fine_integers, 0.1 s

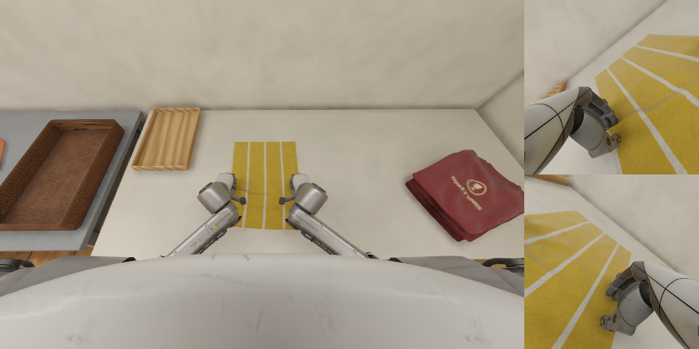R 444 -134 16, 0 0 -100, 100 -2 0, 36, tips 14 24 134, 25 75 135, 7 75 135, -11 76 131. L 448 128 15, 1 0 -100, -100 2 -1, 20, tips 16 -35 132, 24 -70 134, 6 -73 134, -11 -71 131. Base. Head 0 60. Camera 118 0 740, 49 0 -87, 0 -100 0
44434,-13437,1607,22343,22000,0,3552,1415,2370,13416,2486,7544,13550,652,7539,13515,-1136,7625,13106,44827,12847,1496,-21947,22357,-110,2017,1616,-3491,13222,2432,-7004,13428,630,-7252,13432,-1109,-7057,13145,0,0,0,10,10522

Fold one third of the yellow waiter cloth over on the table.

44420,-13450,1325,22345,22000,-27,2691,1515,2870,13416,2485,7044,13550,652,7039,13515,-1136,7225,13106,44799,12890,1308,-21957,22356,-68,105,1716,-4891,12822,2332,-6104,13228,630,-6752,13332,-1109,-6757,13145,22,2,1,-2,10519
